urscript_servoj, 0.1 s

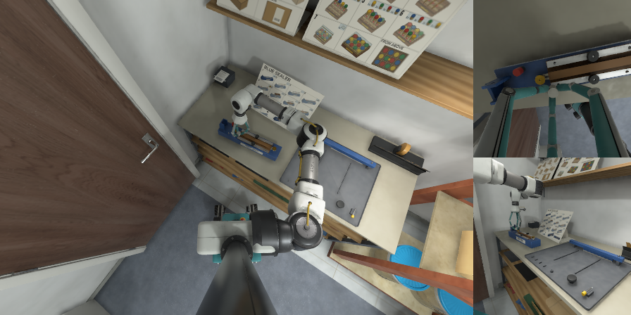R joints 81 23 -87 71 -95 86 29, 589 -30 112, -4 3 -100, -95 -32 3, 17, tips 0 -14 199, 15 8 199, -12 8 199. Torso joints 401. Base. Camera 47 -9 1100, 36 -1 -93, -3 -100 0
servoj([1.4158, 0.4021, -1.5194, 1.2400, -1.6639, 1.5094, 0.5098])
rq_move(230)
set_thumb([0.000, -0.014, 0.199])
set_index([0.015, 0.008, 0.199])
set_middle([-0.012, 0.008, 0.199])
set_torso([0.401])
set_base([0.000, 0.000, 0.0000])

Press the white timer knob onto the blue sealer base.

servoj([1.4094, 0.2495, -1.5211, 1.0588, -1.6785, 1.4877, 0.4815])
rq_move(252)
set_thumb([0.000, -0.003, 0.195])
set_index([-0.002, -0.001, 0.193])
set_middle([0.004, -0.001, 0.193])
set_base([0.000, 0.000, 0.0003])
